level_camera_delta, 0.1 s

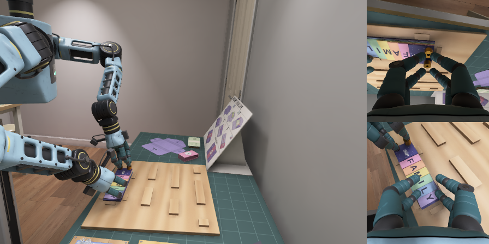R -192 435 654, 30 69 66, 89 5 -46, 29, tips 19 -22 131, 19 23 131, -19 23 131, -19 -23 131. L -201 419 794, 31 95 2, -8 0 100, 7, tips 19 12 130, 19 -11 131, -19 -12 131, -19 12 131. Base. Camera 481, 2 29 96, 100 -7 0

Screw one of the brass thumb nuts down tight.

R500506499500500501501i500500500m500497500r500503500 L501503501500501500493t500499500i500503499m500500500r500500500 B500500500
